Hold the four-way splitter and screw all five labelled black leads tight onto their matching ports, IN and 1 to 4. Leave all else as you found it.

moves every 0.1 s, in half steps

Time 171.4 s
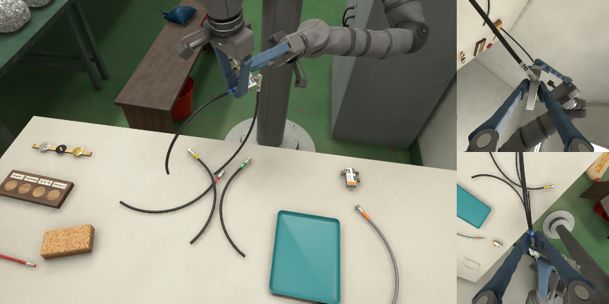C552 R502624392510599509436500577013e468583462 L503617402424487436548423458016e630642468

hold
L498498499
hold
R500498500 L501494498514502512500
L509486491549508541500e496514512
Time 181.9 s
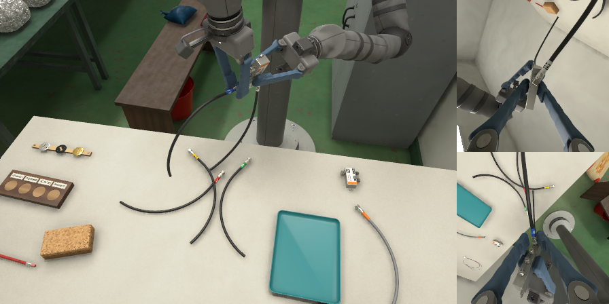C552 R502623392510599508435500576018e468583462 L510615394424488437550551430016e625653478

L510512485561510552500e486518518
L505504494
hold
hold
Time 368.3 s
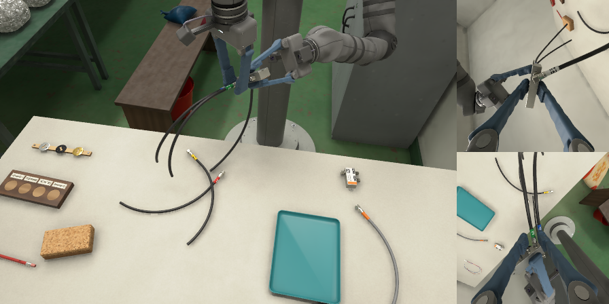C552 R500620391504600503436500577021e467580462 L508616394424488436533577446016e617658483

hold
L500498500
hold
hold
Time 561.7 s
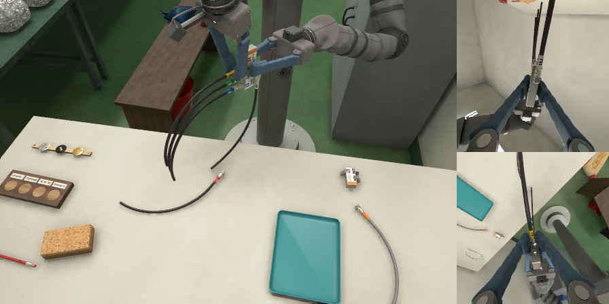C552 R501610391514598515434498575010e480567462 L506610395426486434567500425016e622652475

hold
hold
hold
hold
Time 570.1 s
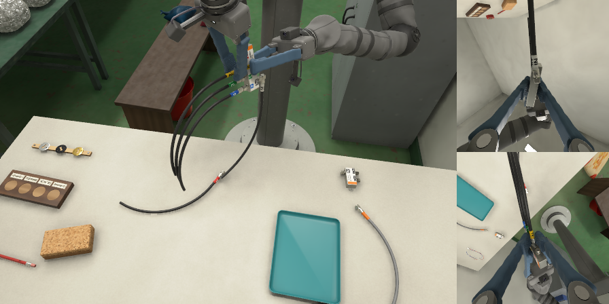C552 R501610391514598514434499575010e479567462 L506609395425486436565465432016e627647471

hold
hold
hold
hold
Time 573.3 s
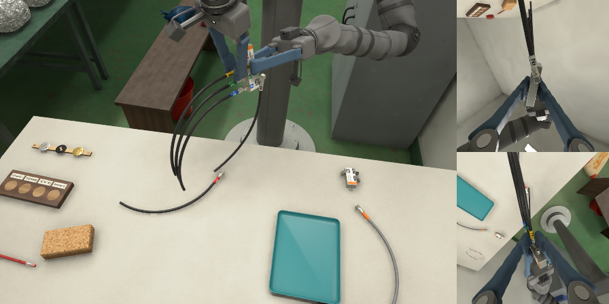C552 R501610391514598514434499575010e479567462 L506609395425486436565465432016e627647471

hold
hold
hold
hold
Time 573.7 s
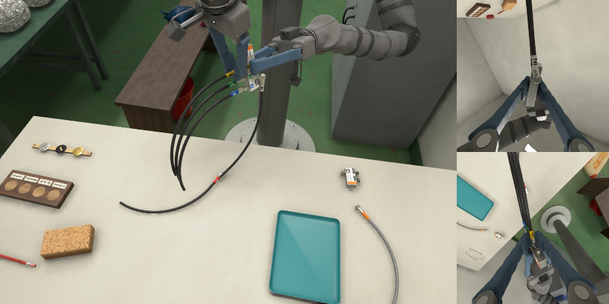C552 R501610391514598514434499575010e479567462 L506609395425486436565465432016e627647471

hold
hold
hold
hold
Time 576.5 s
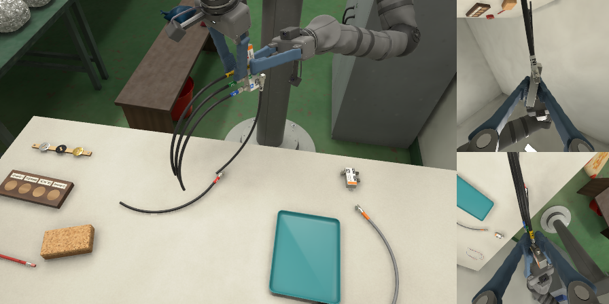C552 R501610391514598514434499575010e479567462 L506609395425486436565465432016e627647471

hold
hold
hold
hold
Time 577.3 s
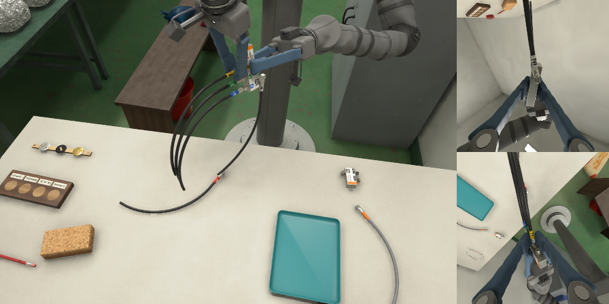C552 R501610391514598514434499575010e479567462 L506609395425486436565465432016e627647471

hold
hold
hold
hold
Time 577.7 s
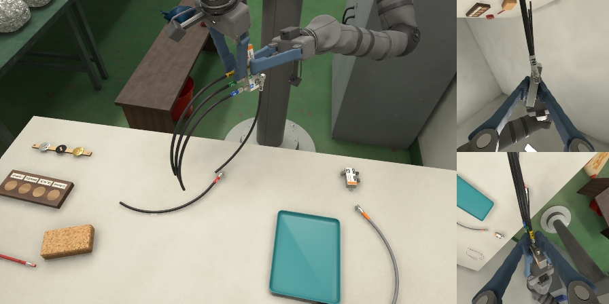C552 R501610391514598514434499575010e479567462 L506609395425486436565465432016e627647471

hold
hold
hold
hold
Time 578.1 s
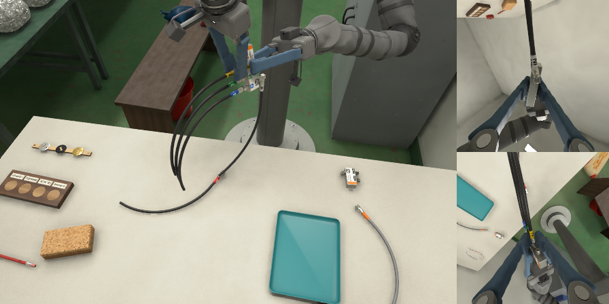C552 R501610391514598514434499575010e479567462 L506609395425486436565465432016e627647471

hold
hold
hold
hold
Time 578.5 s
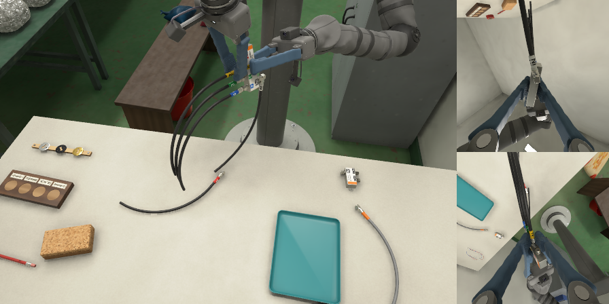C552 R501610391514598514434499575010e479567462 L506609395425486436565465432016e627647471

hold
hold
hold
hold
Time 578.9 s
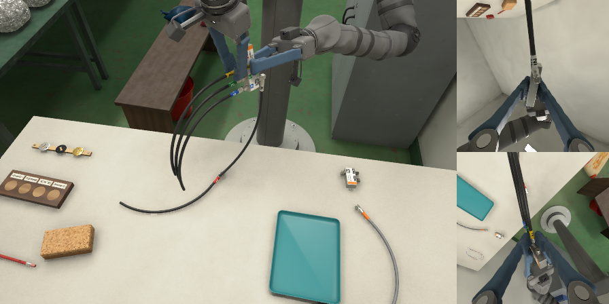C552 R501610391514598514434499575010e479567462 L506609395425486436565465432016e627647471

hold
hold
hold
hold
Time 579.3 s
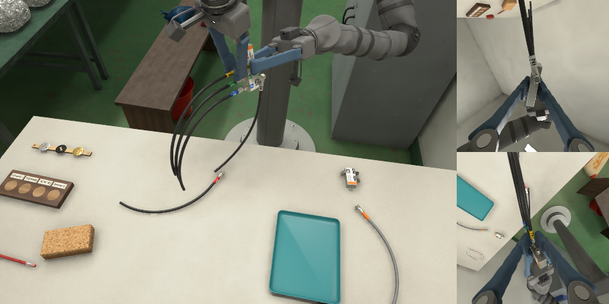C552 R501610391514598514434499575010e479567462 L506609395425486436565465432016e627647471

hold
hold
hold
hold
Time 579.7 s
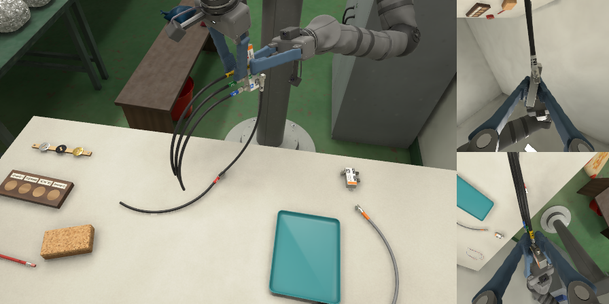C552 R501610391514598514434499575010e479567462 L506609395425486436565465432016e627647471

hold
hold
hold
hold
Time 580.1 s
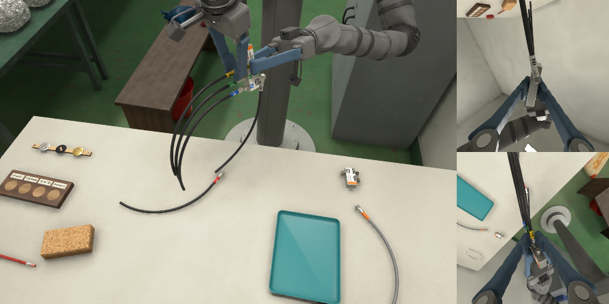C552 R501610391514598514434499575010e479567462 L506609395425486436565465432016e627647471

hold
hold
hold
hold
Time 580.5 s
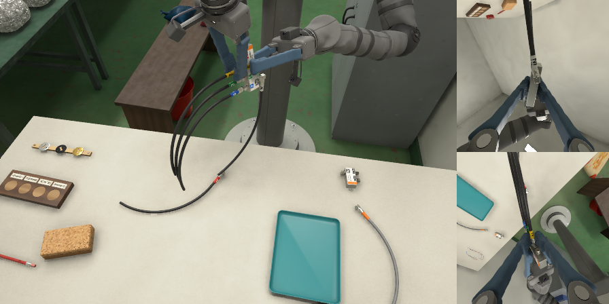C552 R501610391514598514434499575010e479567462 L506609395425486436565465432016e627647471

hold
hold
hold
hold
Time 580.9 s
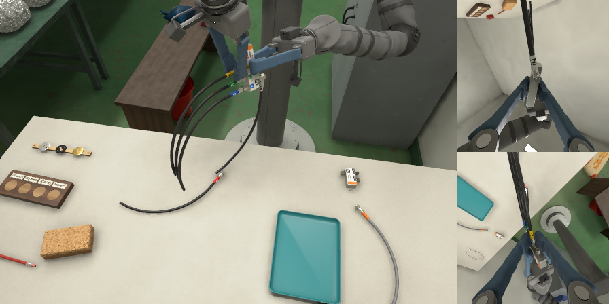C552 R501610391514598514434499575010e479567462 L506609395425486436565465432016e627647471

hold
hold
hold
hold
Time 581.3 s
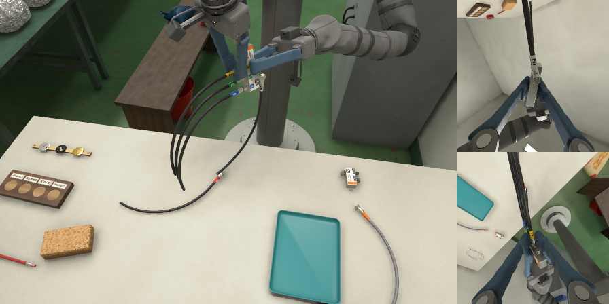C552 R501610391514598514434499575010e479567462 L506609395425486436565465432016e627647471

hold
hold
hold
hold
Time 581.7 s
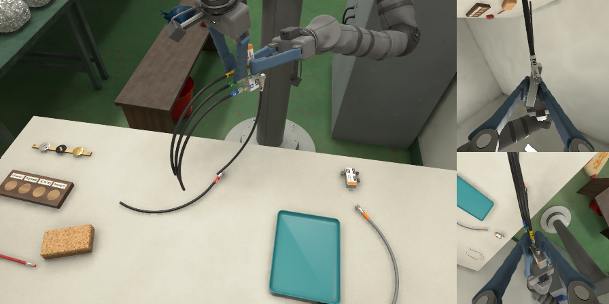C552 R501610391514598514434499575010e479567462 L506609395425486436565465432016e627647471

hold
hold
hold
hold
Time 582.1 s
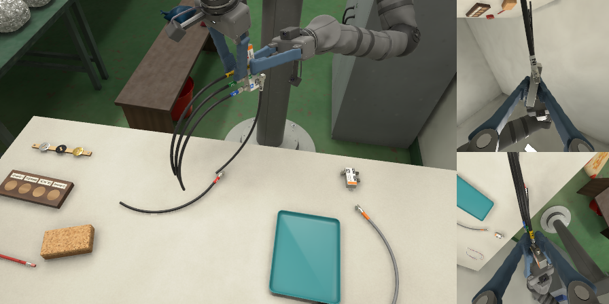C552 R501610391514598514434499575010e479567462 L506609395425486436565465432016e627647471

hold
hold
hold
hold
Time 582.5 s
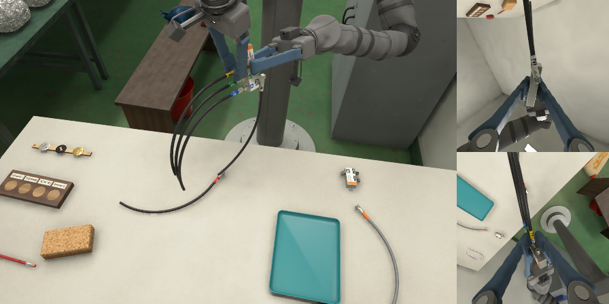C552 R501610391514598514434499575010e479567462 L506609395425486436565465432016e627647471

hold
hold
hold
hold
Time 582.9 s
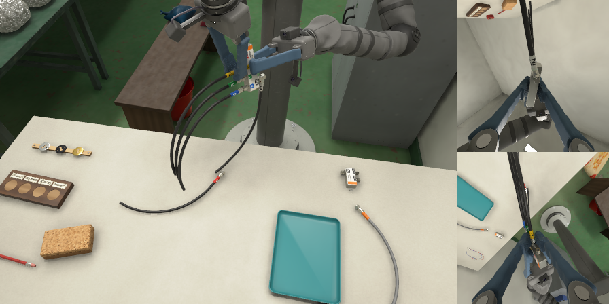C552 R501610391514598514434499575010e479567462 L506609395425486436565465432016e627647471

hold
hold
hold
hold
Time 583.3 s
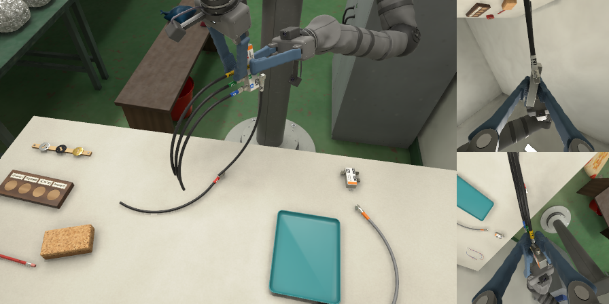C552 R501610391514598514434499575010e479567462 L506609395425486436565465432016e627647471

hold
hold
hold
hold
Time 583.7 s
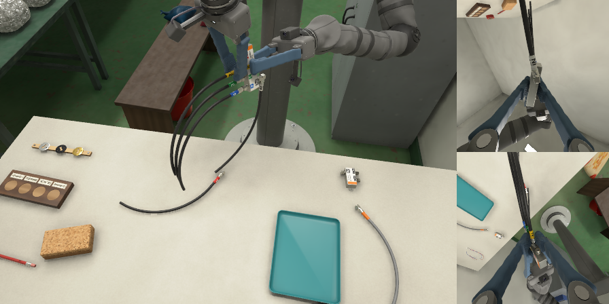C552 R501610391514598514434499575010e479567462 L506609395425486436565465432016e627647471

hold
hold
hold
hold
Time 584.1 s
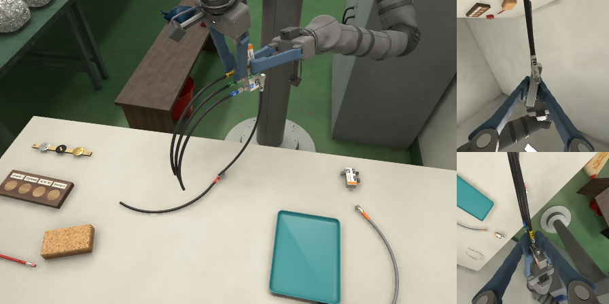C552 R501610391514598514434499575010e479567462 L506609395425486436565465432016e627647471

hold
hold
hold
hold
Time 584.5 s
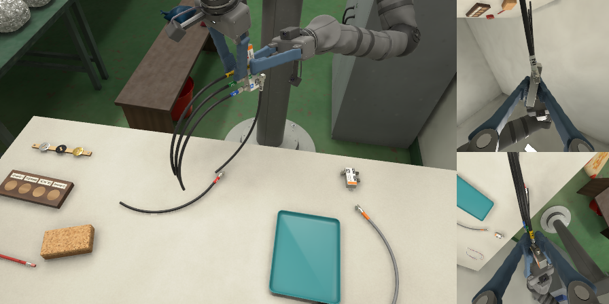C552 R501610391514598514434499575010e479567462 L506609395425486436565465432016e627647471

R499500502501500503513
hold
hold
hold
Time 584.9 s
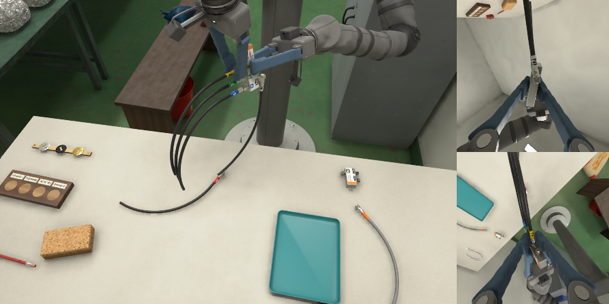C552 R501610391514598514434499575010e479567462 L506609395425486436565465432016e627647471

hold
R502500501500500500500
hold
R500500500
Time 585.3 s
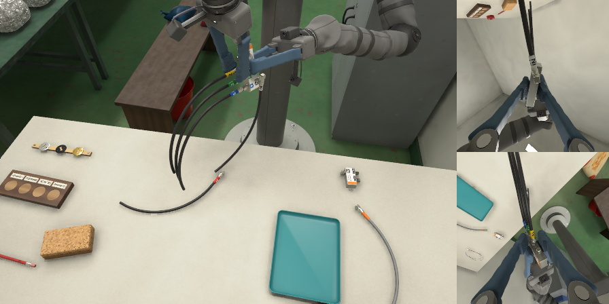C552 R501610391514598514434498575024e479567462 L506610395425486436564465432016e627646471

R498496499499500502500
R496474495494500508500
R493448492485500517500
R493426492479500523500
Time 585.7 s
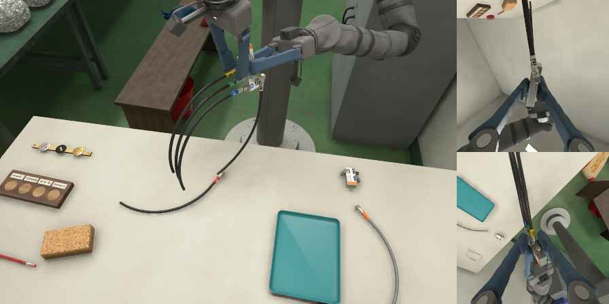C552 R501608390511599512434498575024e479566462 L506610395425486436564465432016e627646471

R488420494478500525500 L504500497
R469440500483498520500 L522500489494496495500
R446472504486496513500 L549498476488490489500
R434530502488492510500 L581496456480484483500
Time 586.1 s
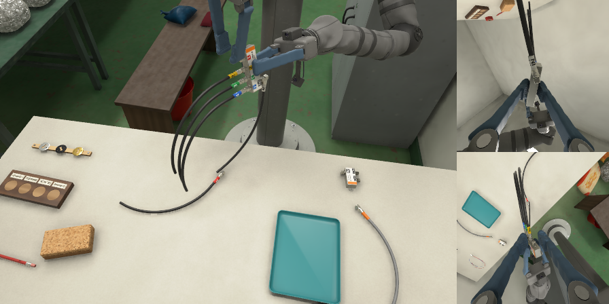C552 R497597390499600501434498575024e473561463 L509610394425486435565462434016e629646471

R438582497489490508500 L608496443473478477500
R461626489488488510500 L627496433469474473500
R481648484486488509500 L632496431467472472500
R495658479486488511500 L617496439471476474500
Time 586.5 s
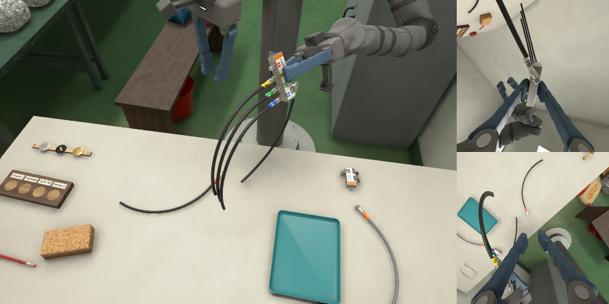C552 R490612389494600495430500571024e460574464 L526609385432486428566445448016e640642472

R503662477486486511500 L593498451477480479500
R506664476486486511500 L559498469
R507664477486486511500
R507664477486488511500
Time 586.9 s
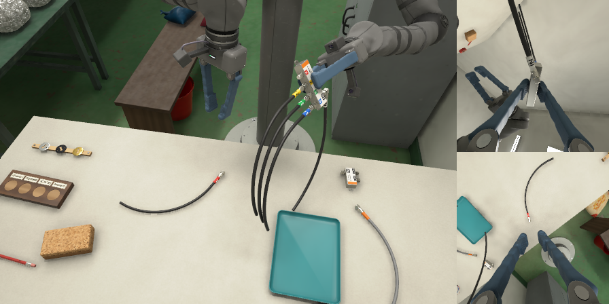C552 R490637385490599487425500566024e458592465 L538609379436485424564435459016e646640474

R507660477487488511500 L504498497498498499500
R506636480488490510500
R504606484491492509500
R501568489493494505500
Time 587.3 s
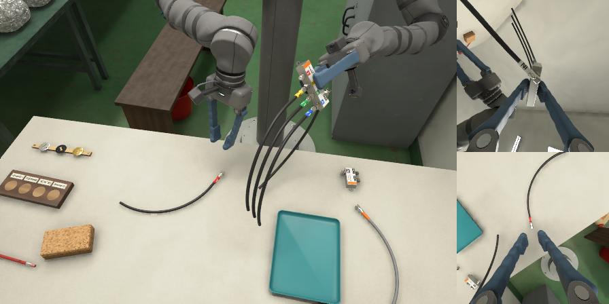C552 R491659382485597481421500562024e460605467 L538609379437485424564434460016e646640474

hold
hold
hold
hold
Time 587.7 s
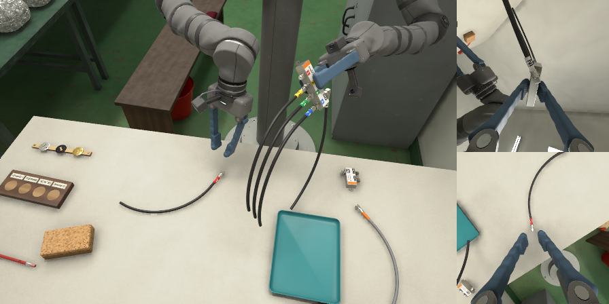C552 R491663381484597479420500561024e460607467 L538609379437485424564434460016e646640474

hold
hold
hold
hold
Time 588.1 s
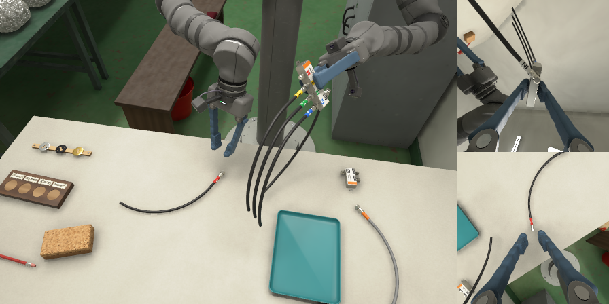C552 R491663381484597479420500561024e460608467 L538609379437485424564434460016e646640474

hold
hold
hold
hold
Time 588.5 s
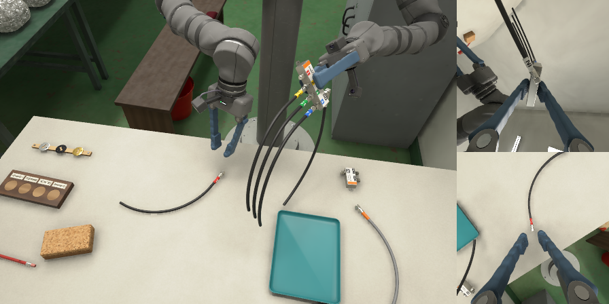C552 R491663381484597479420500561024e460608467 L538609379437485424564434460016e646640474

hold
hold
hold
R492512489500500500494
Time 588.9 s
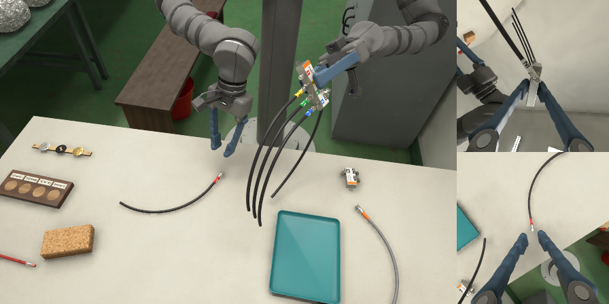C552 R491663381484597479420500561024e460608467 L538609379437485424564434460016e646640474

R483524476
R474544459500498500500
R469558450
R470576453
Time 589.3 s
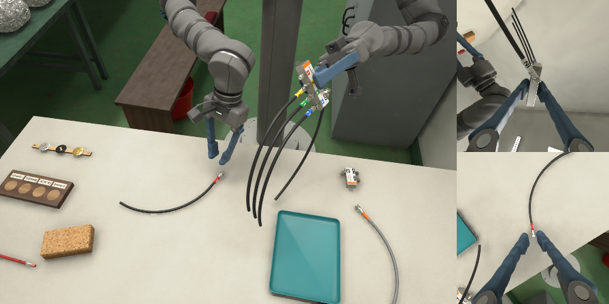C552 R488668377484597480420500560018e464608466 L538609379437485424564434460016e646640474

R475586465
R484582478
R492570489
R498550495
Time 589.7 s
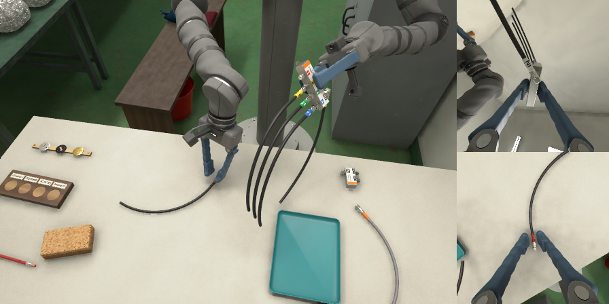C552 R485680372485597480420500560018e472610465 L538609379437485424564434460016e645640474

R499538497
R501526498
R500520500
hold
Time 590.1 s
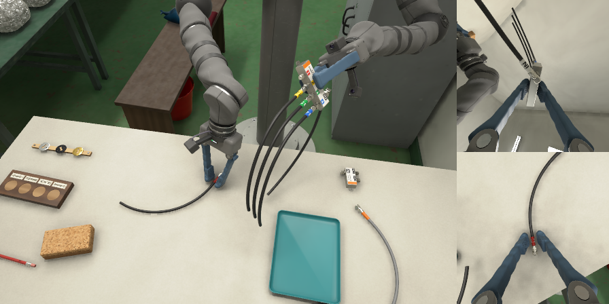C552 R485685372484597479420500560017e474611466 L538609379437485424564434460016e646640474

hold
hold
hold
hold
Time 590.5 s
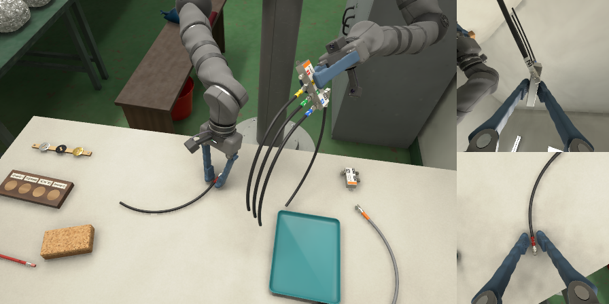C552 R485685372484596479420500560017e474611466 L538609379437485424564434460016e646640474

hold
hold
hold
hold
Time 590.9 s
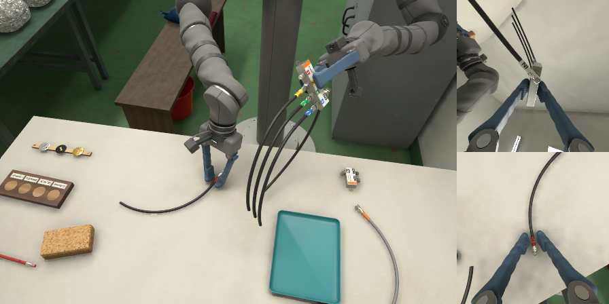C552 R485685372484596479420500560017e474611466 L538609379437485424564434460016e646640474

hold
R500508500500500500491
hold
hold
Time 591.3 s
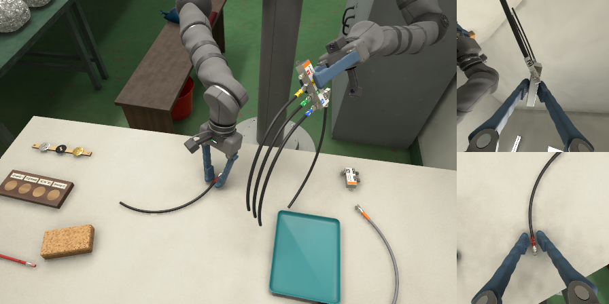C552 R485685372484596479420500560017e474611466 L538609379437485424564434460016e646640474

hold
hold
hold
hold
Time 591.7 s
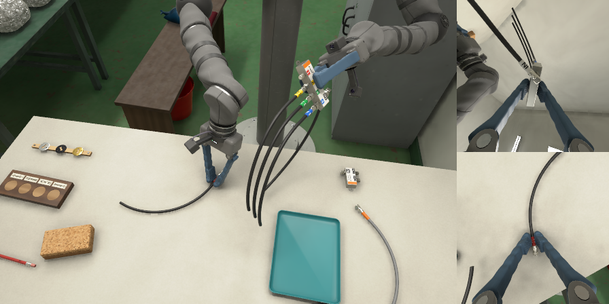C552 R485685372484597479420500560007e474611466 L538609379437485424564434460016e646640474

hold
hold
R500506500500500500495
hold
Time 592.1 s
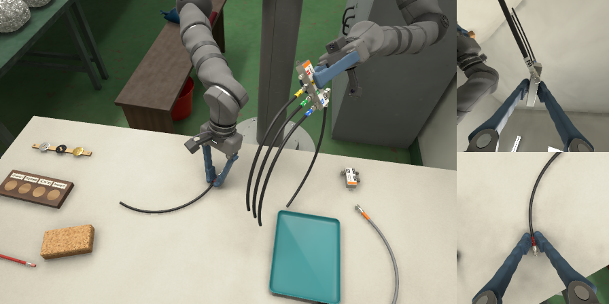C552 R485685372484596479420500560007e474611466 L538609379437485424564434460016e646640474

hold
hold
hold
hold
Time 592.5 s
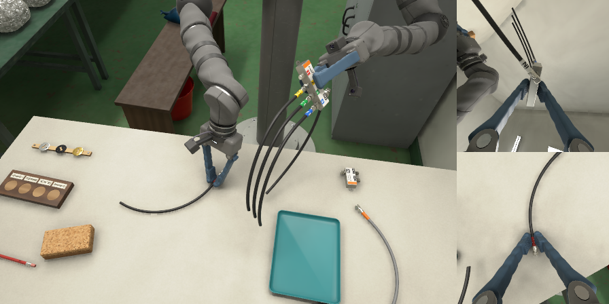C552 R485685372484596479420500560006e474611466 L538609379437485424564434460016e646640474

hold
hold
hold
hold
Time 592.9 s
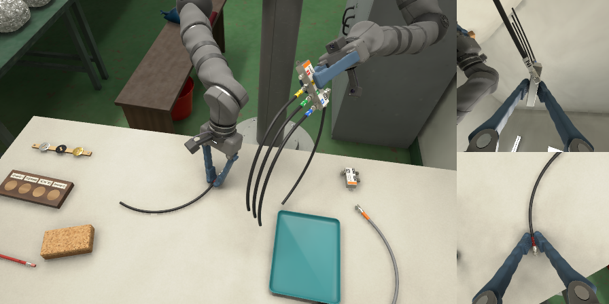C552 R485685372484596479420500560006e474611466 L538609379437485424564434460016e646640474

R499482502
R499454502
R498414499e464466495
R500380500
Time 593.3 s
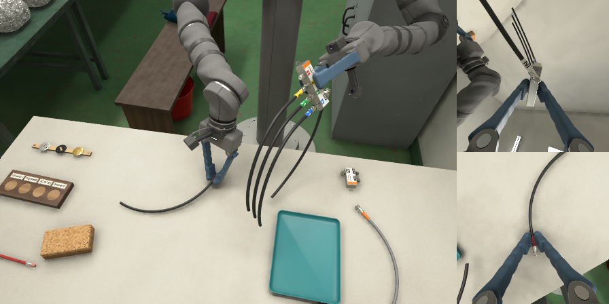C552 R485681372484596479420500560006e471610466 L538609379437485424564434460016e646640474

R498362499
R499352502
R499350502502504501500
R500348504499508502500
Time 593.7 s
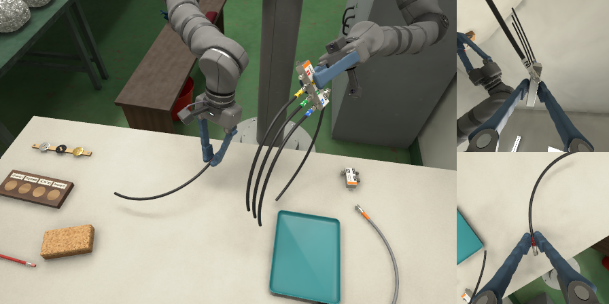C552 R485659372484596478420500560006e466601464 L538609379437485424564434460016e646640474

R503348508497510505500
R501348512495512506500 L496500503
R502350514495514506500 L478500511500504500500e498492490
R502350517495516506500 L453500525500510500500e489494486
